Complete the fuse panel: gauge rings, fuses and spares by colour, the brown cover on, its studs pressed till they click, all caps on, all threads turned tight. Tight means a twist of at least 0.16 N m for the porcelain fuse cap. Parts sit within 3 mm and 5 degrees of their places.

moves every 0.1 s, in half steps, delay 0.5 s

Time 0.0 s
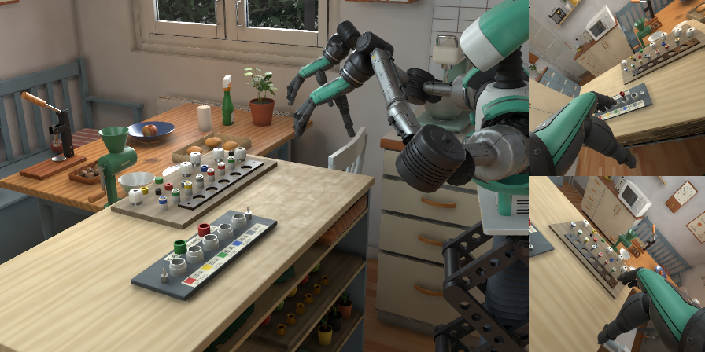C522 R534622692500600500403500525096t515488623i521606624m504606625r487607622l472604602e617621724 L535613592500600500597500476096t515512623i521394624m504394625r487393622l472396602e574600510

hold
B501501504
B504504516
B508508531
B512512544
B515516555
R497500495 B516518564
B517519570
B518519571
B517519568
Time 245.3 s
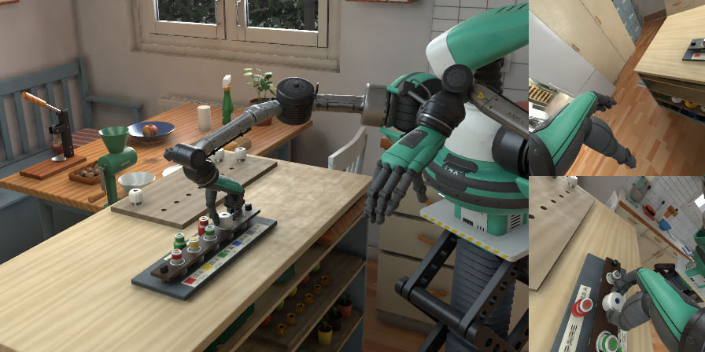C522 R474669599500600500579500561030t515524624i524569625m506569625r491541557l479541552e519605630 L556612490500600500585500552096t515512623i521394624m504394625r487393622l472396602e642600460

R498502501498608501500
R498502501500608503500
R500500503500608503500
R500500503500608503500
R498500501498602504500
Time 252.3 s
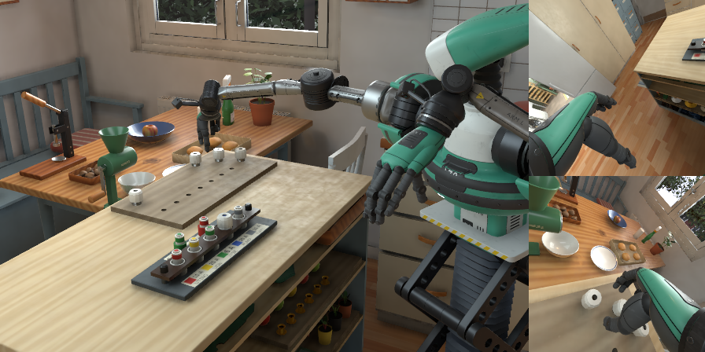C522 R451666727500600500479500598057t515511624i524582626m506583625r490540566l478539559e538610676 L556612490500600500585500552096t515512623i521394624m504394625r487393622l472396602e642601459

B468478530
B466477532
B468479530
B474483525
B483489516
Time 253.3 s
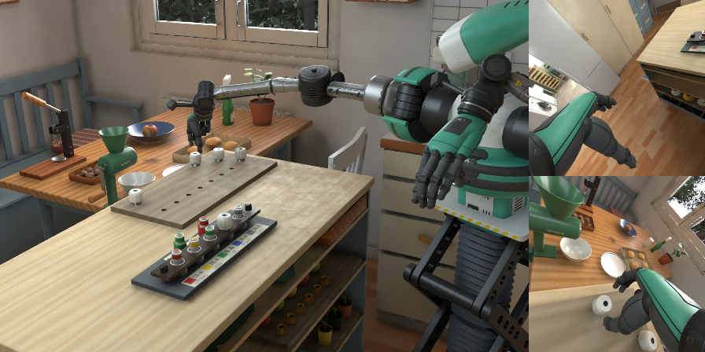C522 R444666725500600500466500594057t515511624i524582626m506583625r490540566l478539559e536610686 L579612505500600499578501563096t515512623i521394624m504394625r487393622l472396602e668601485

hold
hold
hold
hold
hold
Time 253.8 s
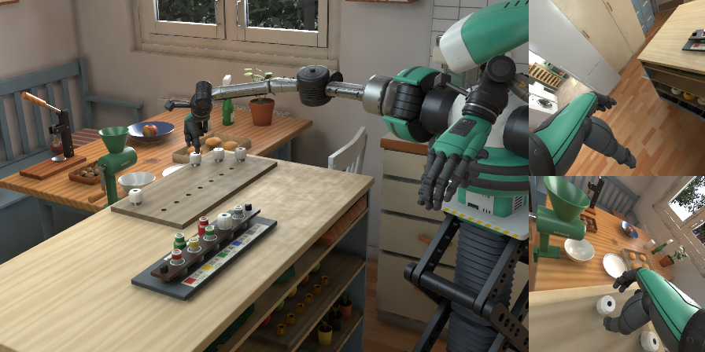C522 R442666724500600501465500593057t515511624i524582626m506583625r490540566l478539559e536610687 L581613504500600500577500564096t515512623i521394624m504394625r487393622l472396602e670601487

R500518500t500503500i500497500m500497500
R499536498t500505500i500495500m500495500
R499536498i500495500m500495500
R499526498t500504500i500495500m500495500
R502514499t500504500i500494500m500495500
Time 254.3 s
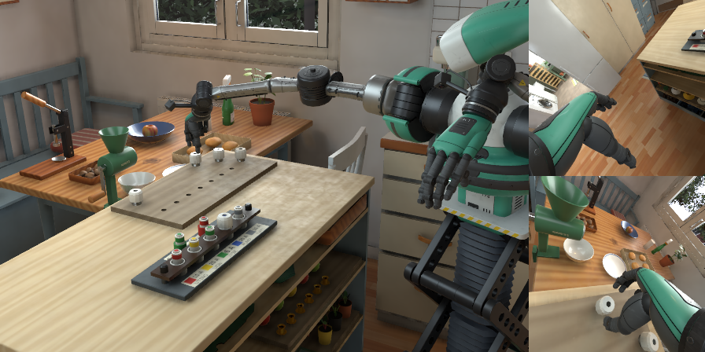C522 R443666724500600500465500594057t515511624i524582626m506583625r490540566l478539559e536610687 L581613505500600500577500564096t515512623i521394624m504394625r487393622l472396602e670601487

Rt500504500i500494500m500495500
Rt500504500i500494500m500495500
Rt500504500i500494500m500495500
Rt500504500i500494500m500495500
Rt500499500i500499500m500495500
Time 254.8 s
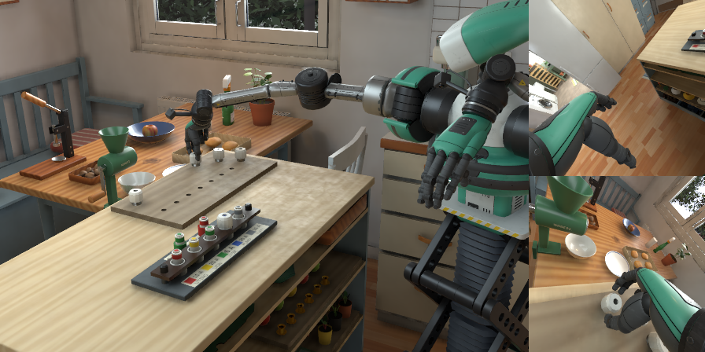C522 R442673724500600500465500594046t515516624i524577626m506577625r490540566l478539559e535612685 L581612505500600500577500564096t515512623i521394624m504394625r487393622l472396602e670601487

R500498500t500503499i500497499m500499499
R500488500498498501500t501511498i499494498m500497498r500500498l501500499
R501476497500492500500t502518497i499492498m500495498r500500497l501500497
R507462483500480500500m500494498r500500497
R513452466499468498500t501516497i499491498m500493498r500500497l501500497
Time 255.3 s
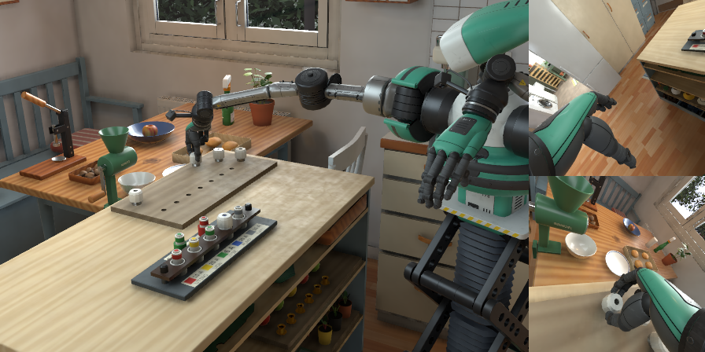C522 R443674724500600500465500594034t515520625i524569626m506569626r490540566l478539559e535612686 L581612505500600500577500564096t515512623i521394624m504394625r487393622l472396602e670601487

R520450441500464500500t501516496r500500497
R527452419500462500500t501517496i498490498m500492498r500500497l500500498
R532458408500462500500r500500497l500500498
R535466401499462498500m500492497r500500497l500500498
R536474398499464498500
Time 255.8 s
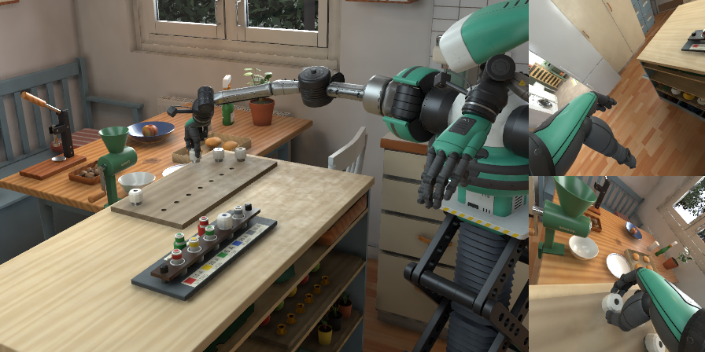C522 R443669722500600500458500591031t515522624i524568626m506569625r490540563l479539557e539611691 L581613505500600500577500564096t515512623i521394624m504394625r487393622l472396602e670601487

R538480398499464498500i499489497r500501498l500501498
R537484396499462498500
R537486396498462496500
R537490396498462496500i498490497r499501499l500501499
R536492394497462499500e499504498
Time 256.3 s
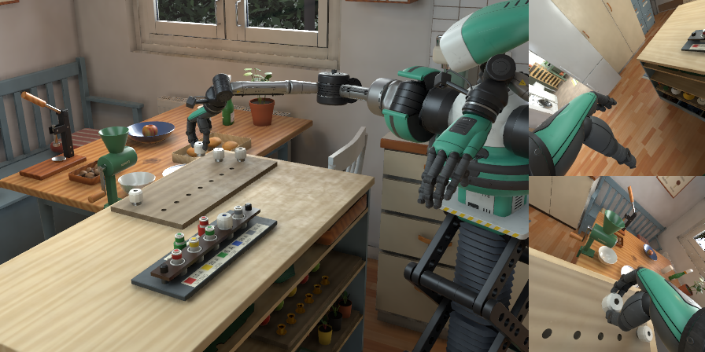C522 R450657701499600501429499571031t515522624i524568626m506568625r491540559l479539553e552617703 L581612505500600500577500564096t515512623i521394624m504394625r487393622l472396602e670601487

R536496394499462498500e496504497
R537496396499462498500r500502499l500501500e489496492
R538498395498462496500e486492492
R538498395497462499500
R537502396499462498500
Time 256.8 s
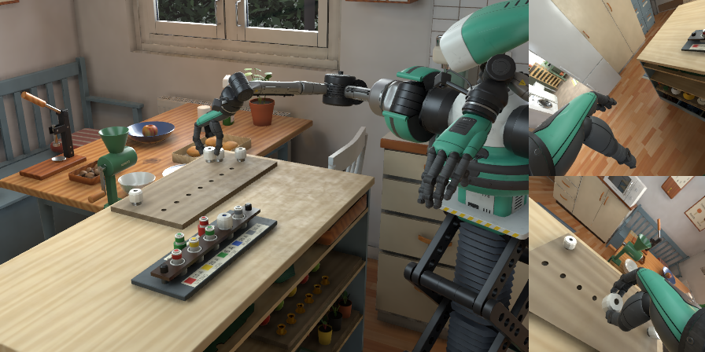C522 R460652673499600501409499542031t515522624i524567626m506568625r490541557l479541551e556618706 L581612505500600500577500564096t515512623i521394624m504394625r487393622l472396602e670601487

R537504396499462498500
R535506397499462498500
R533510402499464498500
R530512417497464499500
R525514436498464501500
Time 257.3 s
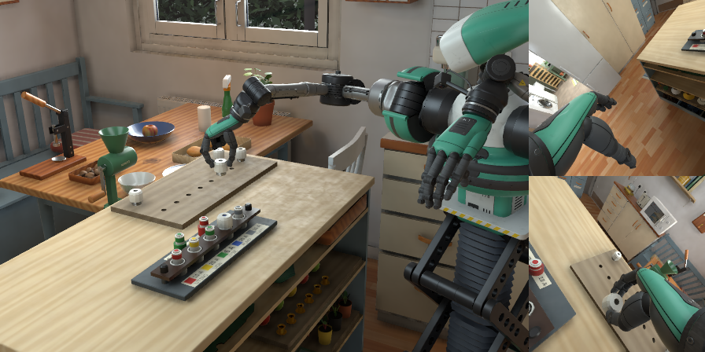C522 R470651645499600500400499508031t515522624i524567626m506568625r490543556l478542551e553617704 L581613505500600500577500564096t515512623i521394624m504394625r487393622l472396602e670601487

R515516460498472501500
R507516480499480498500
R503510494
hold
R500500500498500501500
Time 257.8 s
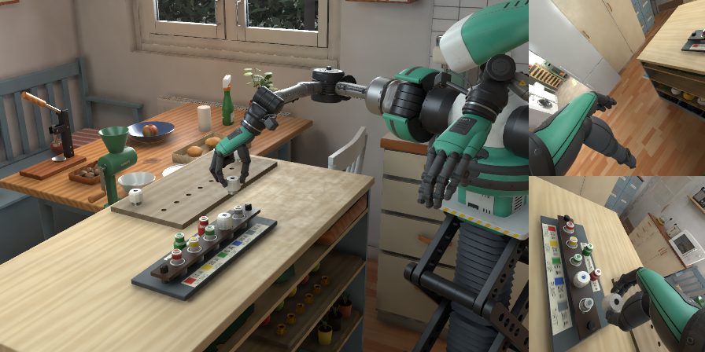C522 R479653618500600500404500473031t515522624i524567626m506568625r490543556l478542551e546613698 L581612505500600500577500564096t515512623i521394624m504394625r487393622l472396602e670601487

hold
hold
R502502504499500498500
R503506505498500496500
R502510504
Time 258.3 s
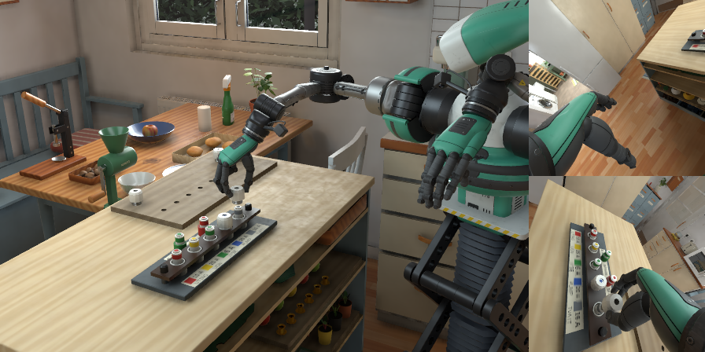C522 R481656612500600500409500458031t515522624i524567626m506568625r490543556l478542551e545612697 L581612505500600500577500564096t515512623i521394624m504394625r487393622l472396602e670601487

R501512502
R502512499
R502514499
R500516500
R500518500
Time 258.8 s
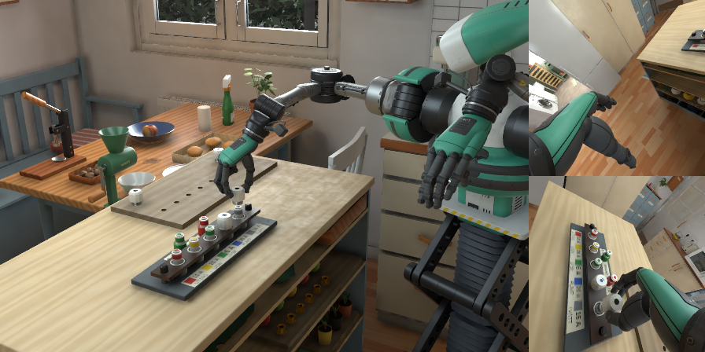C522 R481657613501600499409501458031t515522624i524567626m506568625r490543556l478542551e546613698 L581612505500600500577500564096t515512623i521394624m504394625r487393622l472396602e670601487

R501524502t500518496m500494499
R501532502
R499534503
R498518501
Rt503518496i499491498m500492497
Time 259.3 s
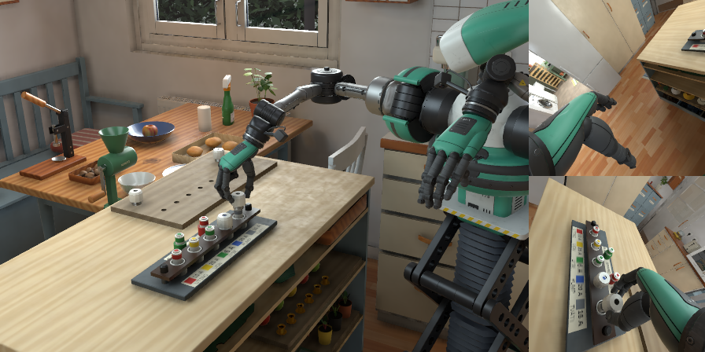C522 R481661613501600499409500458031t515522624i524567625m506568625r490543556l478542551e546613698 L581612505500600500577500564096t515512623i521394624m504394625r487393622l472396602e670601487

R503500501
hold
hold
R498498501500514500500
R500498500501530502500
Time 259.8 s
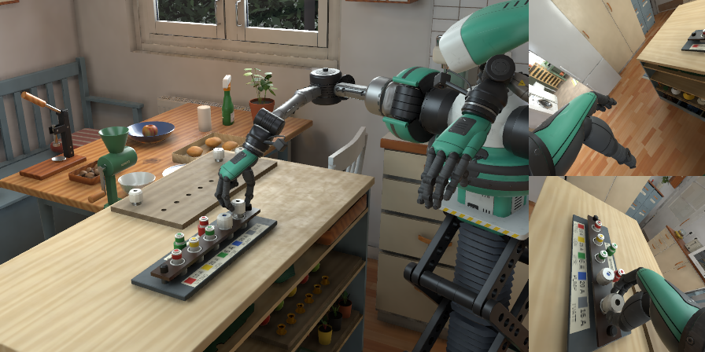C522 R481667613502600499409501458031t514522624i524567625m506569626r490543556l478542551e545613698 L581613505500600500577500564096t515512623i521394624m504394625r487393622l472396602e670601487

R500498500501534502500
R500498500501534502500
R500498500501534502500
R500498500501540502500
R500498500503564501500
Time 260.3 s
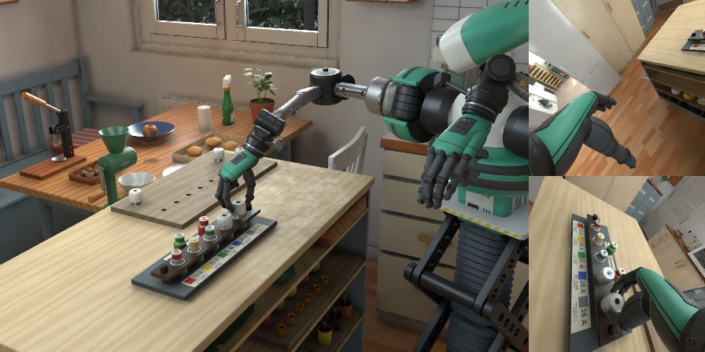C522 R482667613502600499408501462031t515523624i525568626m506569626r490543556l478542551e545613698 L581612505500600500577500564096t515512623i521394624m504394625r487393622l472396602e670601487

R500498500503588501500
R500498500501600502500e448476421
R500498500501604502500
R498498501502604499500
R500498500502604499500
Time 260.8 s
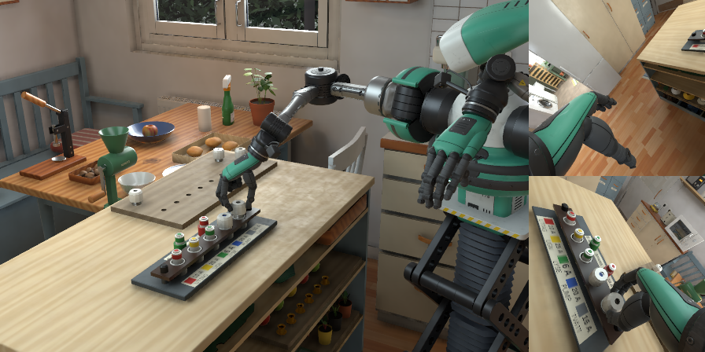C522 R482667613500600499400500495031t515523624i525568626m506569626r490543556l478542551e541612693 L581612505500600500577500564096t515512623i521394624m504394625r487393622l472396602e670601487

R500498500502604499500e475492420
R500500500502604499500e482476421
R500498500503604501500e489468426
R500498500501604502500e492478436
R500498500500604500500
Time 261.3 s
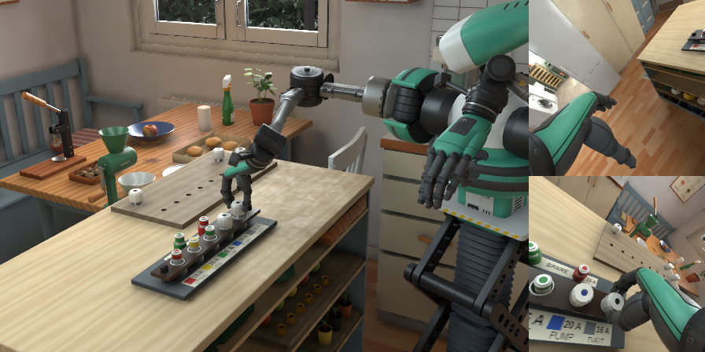C522 R481667613500600499443501582031t514523624i525567626m506569626r490543556l478542551e527607668 L581612505500600500577500564096t515512623i521394624m504394625r487393622l472396602e669601487

R500498500500604500500t504516496i498489497m500491496e495514466
R500498500498604501500
R500498500498604501500
R499498498498604501500
R497498499498602501500e503504530
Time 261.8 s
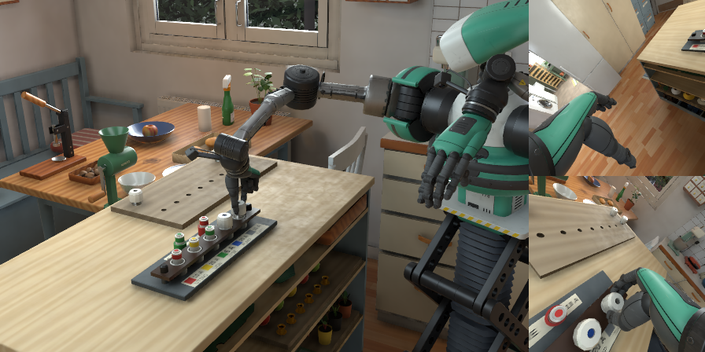C522 R482667613499600500527500596031t514523624i525568626m506569626r490543556l478542551e524602653 L581612505500600500577500564096t515512623i521394624m504394625r487393622l472396602e670601487

R497498499498602501500
R498498501498604501500
R498498501498606501500
R497498499498606501500
R497498499496604502500
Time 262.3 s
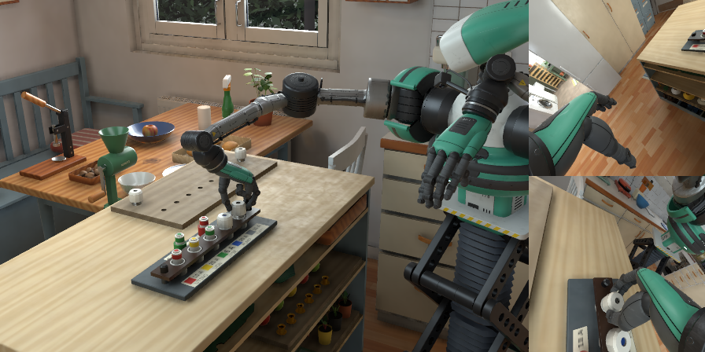C522 R482667613500600501595500531031t515524624i525568626m506570625r490543556l478542551e523607650 L581612505500600500577500564096t515512623i521394624m504394625r487393622l472396602e670601487

R498498501496604502500
R498498501497604504500
R497496499497598504500
R497496499495562503500
hold
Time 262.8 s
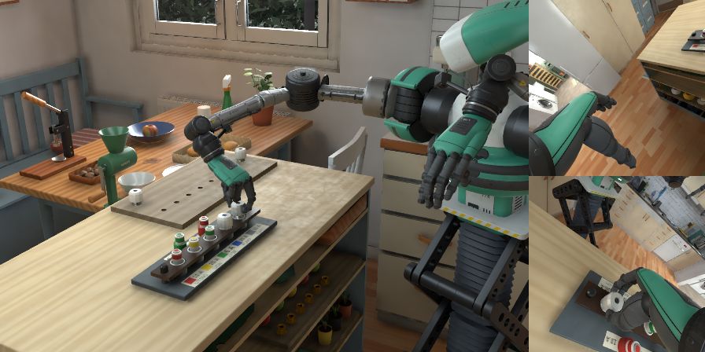C522 R482667613500600502579501439031t516524624i525569626m506569625r490543556l478542551e527608669 L581612505500600500577500564096t515512623i521394624m504394625r487393622l472396602e670601487

hold
Rt500515497m500491498
Rt499512497i498491497m500494498
R500496500t500504499i499497499m500498499
R498496501500500500500t500500499i500501500m500501500
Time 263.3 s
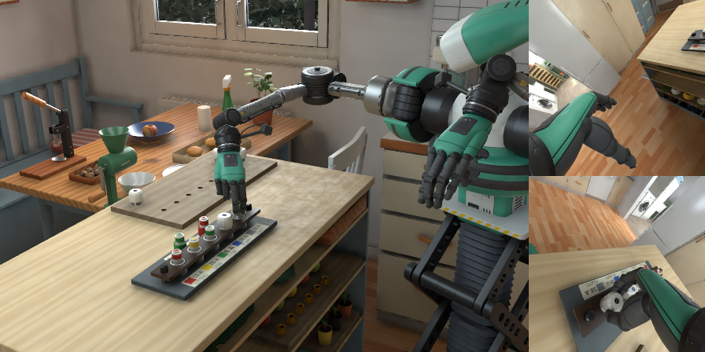C522 R482668613500600500507500400031t517523624i525568626m506569625r490543556l478542551e539611691 L581612505500600500577500564096t515512623i521394624m504394625r487393622l472396602e670601487

R498494501t500499500i500502500m500502500
R500494500500494500500t500499500i500502500m500502500
R501496502500458500500t500498500i500502500m500503499
R501496502500418500500t500496500i500505500m500505500r500499501l500499501
R499496498500400500500t499497501i499505500r500499502l500500503
R499496498500396500500t498499500r500498506l500499504e449484402
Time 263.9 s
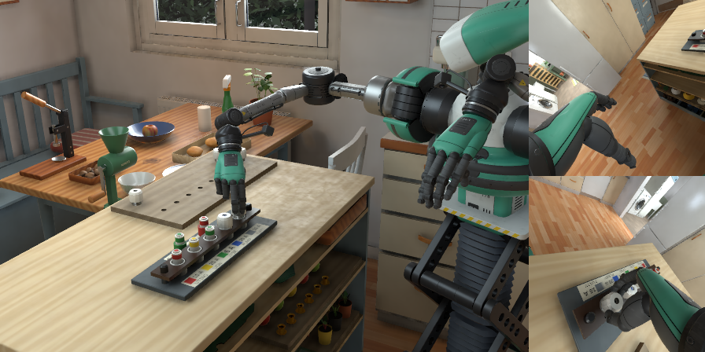C522 R482667613500600500505500400033t517522624i525570626m506570625r490543556l478542551e539611691 L581612505500600500577500564096t515512623i521394624m504394625r487393622l472396602e670601487

R502496499502396499500i499501499r500499504l501497504
R502494499502396499500t499500500r500497504l501498505
R502496499502396499500r500498503
R500496500502396499500r500499503
R500496500502396499500l500500502
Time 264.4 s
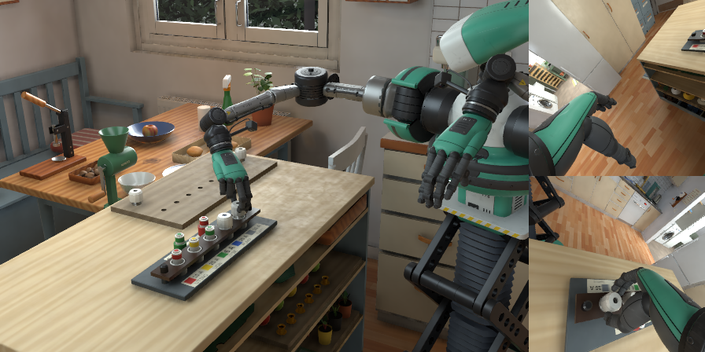C522 R481666613500600500553500415043t517518624i525575626m506575625r490542557l478541552e532609680 L581612505500600500577500564096t515512623i521394624m504394625r487393622l472396602e670601487

R501498502503396501500e496476450
R501500502503396501500i500499500r500501501
R501498502503396501500r500501501e501470486
R501498502503396501500r500501501
R501498502503396501500
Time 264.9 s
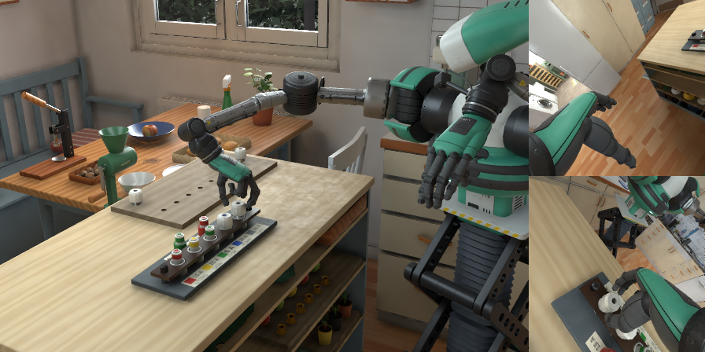C522 R482665613500600499600500497044t515518624i524576625m506576625r490539564l479539558e524607655 L581612505500600500577500564096t515512623i521394624m504394625r487393622l472396602e670601487

R501500502500396500500
R501500502500398500500
R500500500500398500500e513482552
R500500500500398500500
R502500499500398500500
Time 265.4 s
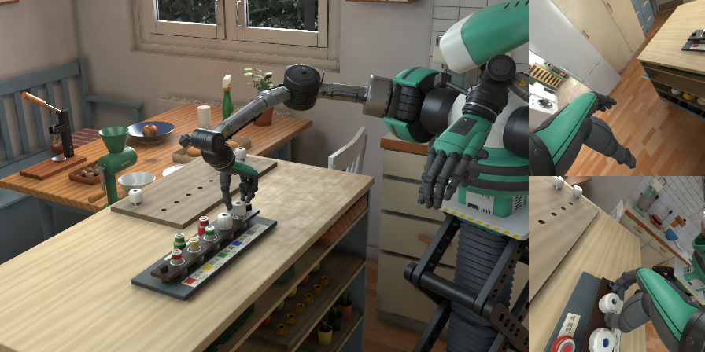C522 R482665613500600499558501581043t515518624i524576625m506576625r490540565l478539560e524601649 L581613505500600500577500564096t515512623i521394624m504394625r487393622l472396602e670601487

R504502500500398500500
R503502501500398500500e530544593
R500502500500398500500
R501504502500398500500
R501502502497398499500
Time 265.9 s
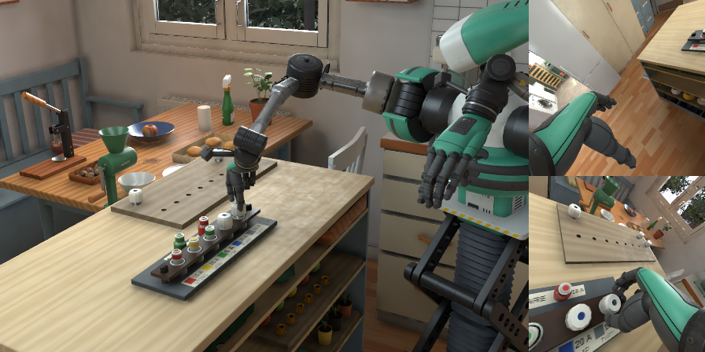C522 R481665613500600499465501594043t515518624i524575625m506576625r490540566l478539560e527596663 L581612505500600500577500564096t515512623i521394624m504394625r487393622l472396602e670601487

R501504502497398499500
R499504503498404501500
R499502503498440501500
hold
hold
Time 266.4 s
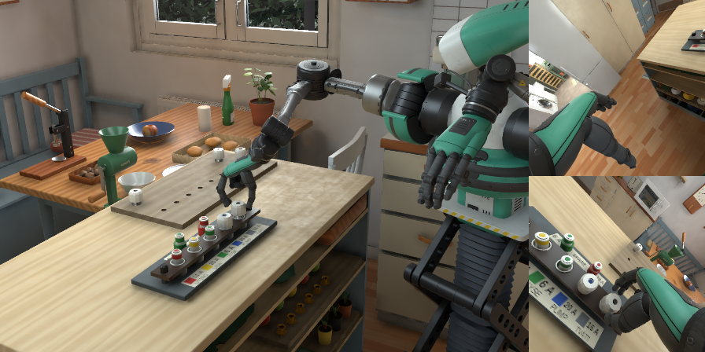C522 R482665613500600501403500524043t515518624i524575625m506576625r490540566l478539560e536606686 L581612505500600500577500564096t515512623i521394624m504394625r487393622l472396602e669601487

hold
R498502501t500503500i500498500m500497500
R498504501t500505500i500496500m500495500
R499504498t500505500m500495500
R499502498500506500500t500505500i500496500m500495500
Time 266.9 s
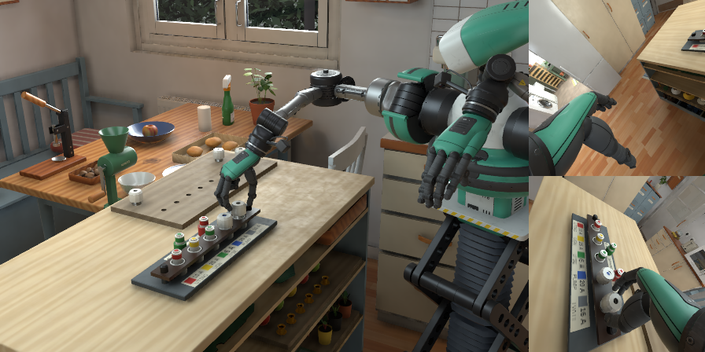C522 R482666613499600501409500459043t515518624i524575625m506576625r490540566l478539560e546615698 L581612505500600500577500564096t515512623i521394624m504394625r487393622l472396602e669601487

R500502500500542500500t500499500i500496501m500495500
R500502500500582500500m500499500
R499502498500600500500t500502499i500501500m500498499
R500502500502604499500t501509499i499498499m500495498r500500499l501500499
R500500500503606501500t501516497i499494498m500492497r500500497l501500497
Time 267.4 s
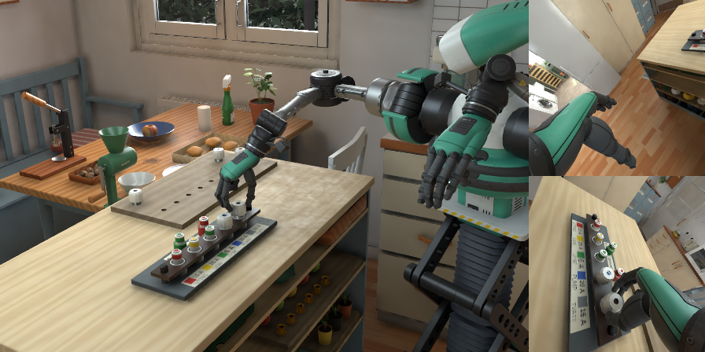C522 R482667613500600500408500460036t515521625i524572625m506571625r490540566l478539560e545615698 L581612505500600500577500564096t515512623i521394624m504394625r487393622l472396602e669601487

R500498500503606501500t502519496i499492498m499490497e451464406
R500498500503604501500r500500497l501500497
R500498500503604501500m499490497r500500497l501500497e469480410
R501498502500604500500
R501498502500604500500r500500497l500500498
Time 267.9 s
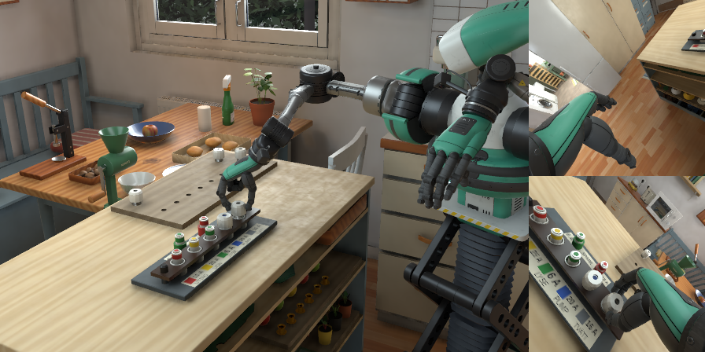C522 R482667613501600499404501528034t514521624i524570625m507570625r490540565l479539560e536608686 L581613505500600500577500564096t515512623i521394624m504394625r487393622l472396602e669601487

R500498500502604499500e486504432
R502498499502604499500r500501497l500500498
R502498499501602502500e494504455
R500498500501602502500
R500498500500602500500r499501499l500501499e498514480
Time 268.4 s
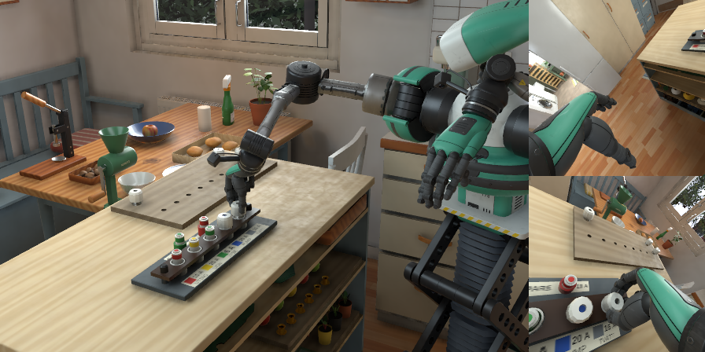C522 R482667613500600499470501595031t514523624i523569625m506569626r491540561l480539555e526602663 L581612505500600500577500564096t515512623i521394624m504394625r487393622l472396602e670600487

R500498500498602501500
R502500499498602501500
R502500499500602500500i499492498m500489496r500502499l500501499
R500500500500602500500t501514497i499493499m500490497
R500500500499604503500t500512497i499494499m500491497l500501499e511496574
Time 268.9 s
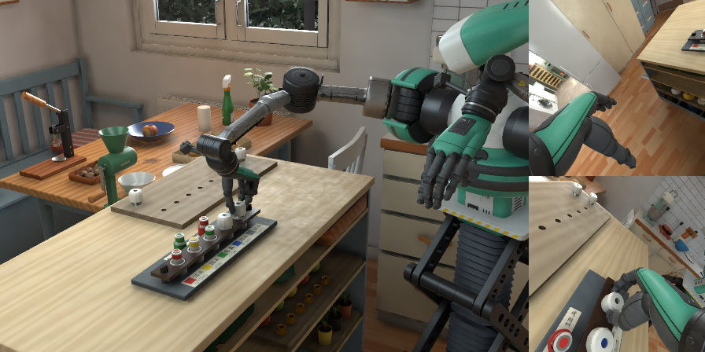C522 R482668613500600500563500578031t515523624i523569625m506570626r491541557l479539553e523604649 L581613505500600500577500564096t515512623i521394624m504394625r487393622l472396602e669601487

R500500500499604503500
R500500500498602501500t500514497i499493498
R500500500498602501500t500516496i499492498m499490497
R500500500498604501500t500517496
R500500500498604501500
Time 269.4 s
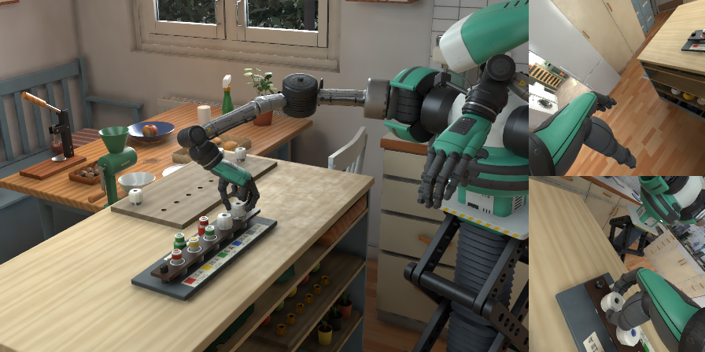C522 R482668613500600500600500492031t516524624i524569625m506570626r490543556l478541551e524608655 L581612505500600500577500564096t515512623i521394624m504394625r487393622l472396602e670601487

R500500500498596501500
R499498498498560501500t500516496i499494498m500491497
Rt501517496i499493499m500490497
Rt501515497i500494499m500491497
Rt501517496m499490497
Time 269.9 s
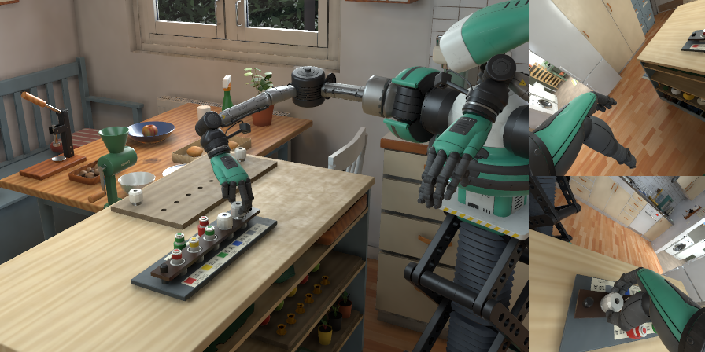C522 R482668613500600501549500413031t515523624i524569625m506569626r490543556l478542551e532609681 L581612505500600500577500564096t515512623i521394624m504394625r487393622l472396602e670601487

R500498500t500513497i499495498m499492497
Rt500505499i499498499m500498499
Rt500499500i500501500m500501500
R500496500t500499500i500501500m500501500
R500494500500494500500t500498500i500502500m500502500
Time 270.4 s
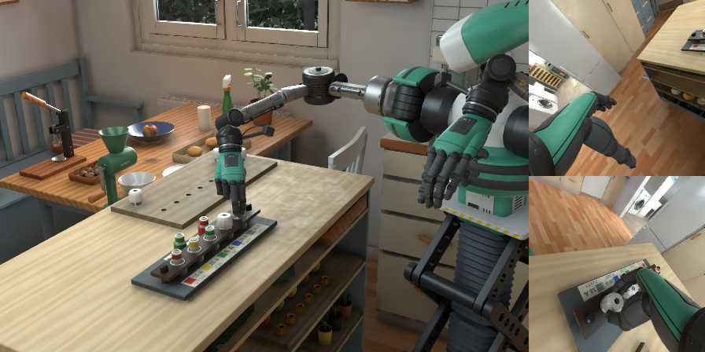C522 R482668613500600500505500400031t515523624i524569625m507569626r490543556l478542551e539611691 L581612505500600500577500564096t515512623i521394624m504394625r487393622l472396602e670601487

R500496500500458500500t500498500i500503500m500502500
R500498500502418499500t500496500i500505500m500506500r500499501l500499501
R500498500502400499500t500498500m500504500r500499502
R499496498500398500500r500498506l501498505
R500496500500398500500r500499504l501499504
R502494499502396499500r500497504l501498504e465490398
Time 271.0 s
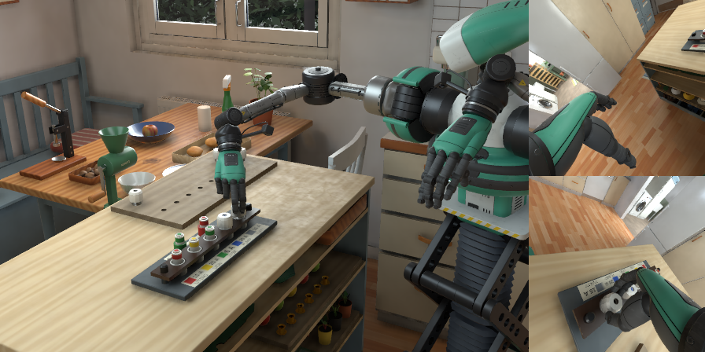C522 R482667613500600500511500401036t515520624i524571625m506571626r490543556l478542551e539611691 L581612505500600500577500564096t515512623i521394624m504394625r487393622l472396602e670601487

R502494499504396498500r500498503l500500504
R500494500502396499500r500499503
R500498500502398499500l500500502
R500498500503398501500r500501501e495484448
R501500502503396501500r500501501e499470464
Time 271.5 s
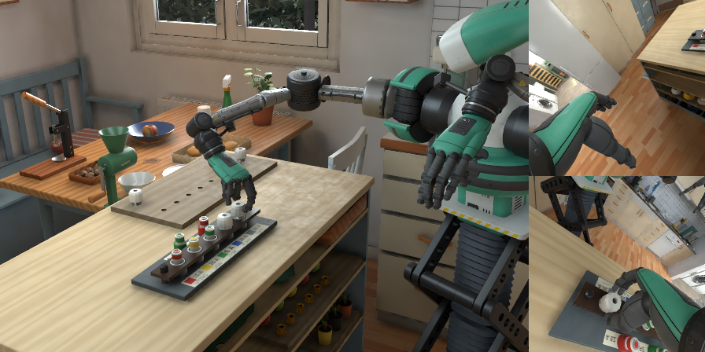C522 R482666613499600499586500449043t515518624i524575625m506576626r490541561l479539555e528609670 L581613505500600500577500564096t515512623i521394624m504394625r487393622l472396602e670601487

R501498502503396501500r500501501
R501498502502398499500r500500501l500500501
R500500500502398499500
R498500501503398501500
R499498503501398502500e509476541 Le499500498
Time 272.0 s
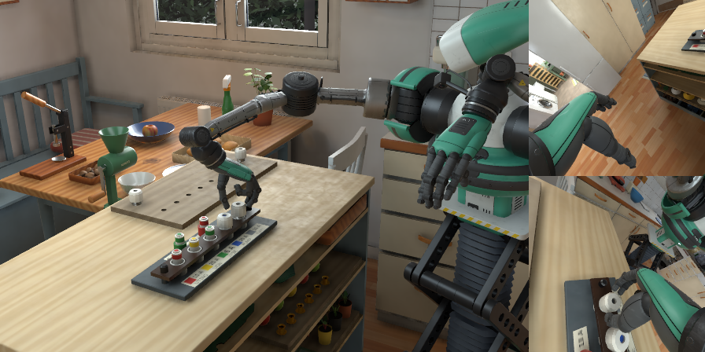C522 R482665612500600499591501542043t515518624i524575625m506576626r490540564l478539559e523606651 L581612505500600500577500564096t515512623i521394624m504394625r487393622l472396602e670601487

R501498502500398500500
R503500501500398500500
R502500499500400500500
R502502499500400500500
R502504499499398498500e527536588
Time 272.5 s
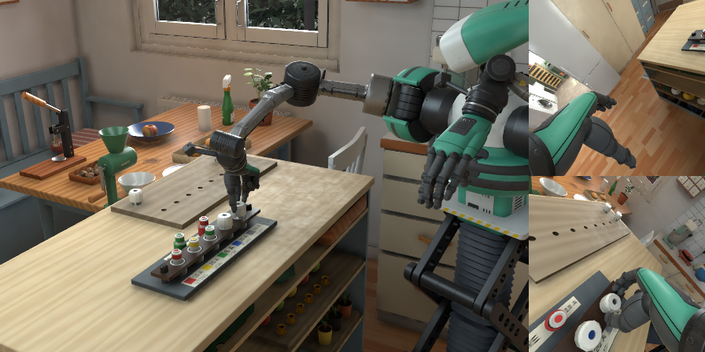C522 R481665613500600500516500599043t515518624i524575625m506576626r490540566l478539560e524600653 L581613505500600500577500564096t515512623i521394624m504394625r487393622l472396602e670601487

R502504499500398500500
R499504503500400500500
R501504502500400500500
R501504502497398499500
R499504503497406499500
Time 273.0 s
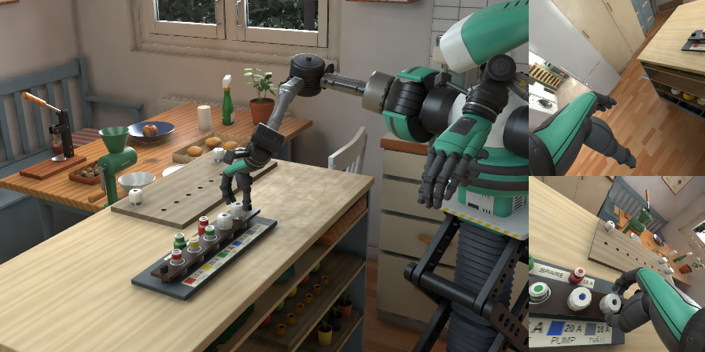C522 R482666612501600500421501562043t515518624i524575625m506576626r490540566l478539560e531601676 L581612505500600500577500564096t515512623i521394624m504394625r487393622l472396602e670601487

R496500502498442501500
R498500501
R500500500497498499500
hold
hold
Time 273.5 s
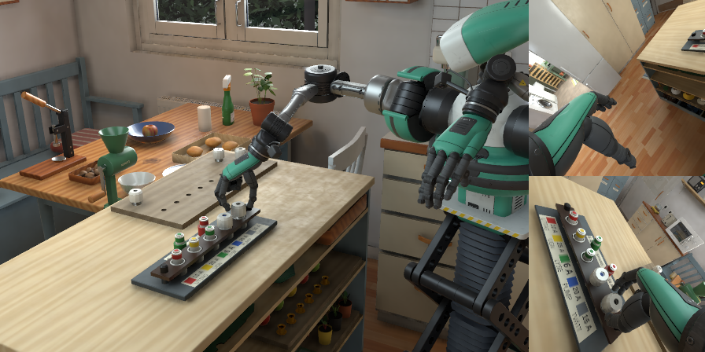C522 R482667613500600501402501480043t515518624i524575625m506576626r490540566l478539560e541610693 L581612505500600500577500564096t515512623i521394624m504394625r487393622l472396602e670601487

hold
hold
hold
R501500502
hold
hold
